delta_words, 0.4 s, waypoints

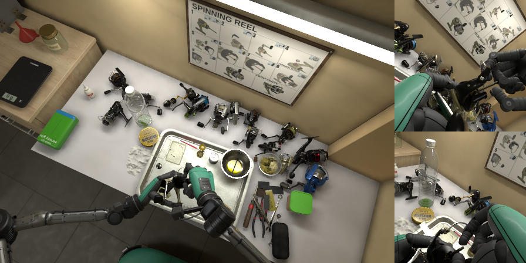R -38 815 151, -42 90 14, 1 -14 99, 4, tips 17 33 107, 18 60 108, 7 43 69, -10 40 60, -22 41 55. L -53 866 124, 99 5 -15, -15 1 -99, 75, tips 15 -1 125, 23 -94 125, 5 -88 125, -10 -43 54, -22 -42 50. Base. Camera 1039, 0 93 36, 100 0 0

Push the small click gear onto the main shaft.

R right 2 up 6 near 1 tipnear 1 close 1t501500500i500500500m500500505r500499504l501498504 L right 0 tipaway 0 close 15t503462496i498531499m500508500r500500501l500500500
